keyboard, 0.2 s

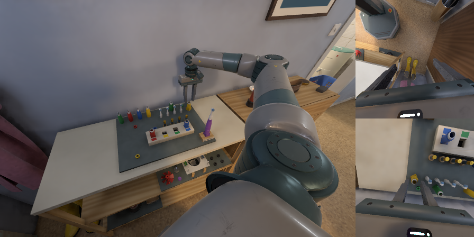R 72 505 691, 0 100 0, -94 0 -35, 40. L -634 342 -117, 0 100 0, -72 0 -70, 128. Base. Head -44 44. Camera 599, 0 70 72, 100 0 0

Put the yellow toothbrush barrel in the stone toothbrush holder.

R> a1 f22
